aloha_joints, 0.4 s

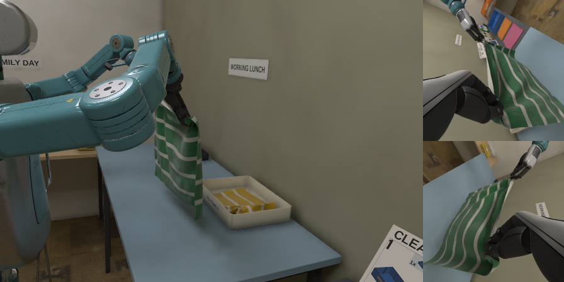R joints 109 41 -74 106 90 -70 -16, 503 -100 387, 44 -11 -89, 23 97 0, 0, tips 13 44 125, 21 48 125, 4 54 125. L joints 98 60 -55 102 100 -81 -40, 499 272 407, 44 11 -89, -25 97 0, 0, tips 15 -39 125, 21 -45 124, 3 -49 125. Torso joints 346. Base. Camera 227 -937 551, 38 89 -24, 92 -38 5
[1.712, 1.055, -0.960, 1.773, 1.742, -1.420, -0.698, 0.00, 0.015, -0.039, 0.125, 0.021, -0.045, 0.124, 0.003, -0.049, 0.125, 1.904, 0.712, -1.287, 1.854, 1.562, -1.220, -0.274, 0.00, 0.013, 0.044, 0.125, 0.021, 0.048, 0.125, 0.004, 0.054, 0.125, 0.346, 0.000, 0.000, 0.000]

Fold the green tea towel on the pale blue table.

[1.712, 1.055, -0.959, 1.773, 1.742, -1.420, -0.697, 0.00, 0.019, -0.067, 0.112, 0.019, -0.030, 0.116, 0.005, -0.040, 0.120, 1.905, 0.712, -1.287, 1.854, 1.562, -1.220, -0.273, 0.00, 0.018, 0.072, 0.112, 0.019, 0.030, 0.116, 0.005, 0.045, 0.121, 0.346, 0.000, 0.000, 0.000]
